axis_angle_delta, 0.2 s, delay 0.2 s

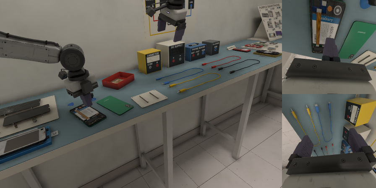R 362 -179 1089, 34 6 -94, 88 32 34, 94. L 250 201 902, 6 -3 -100, 51 -86 6, 0. Base. Camera -333 115 1193, 87 -18 -45, -25 -96 -9

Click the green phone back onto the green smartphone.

right position: 0.0 -0.1 0.0; rotation: -0.91 0.39 0.12 0.1
left position: 0.8 -9.3 0.6; rotation: 0.40 0.92 -0.01 2.0; gripper: 4.7
base: 0.0 0.0 0.0
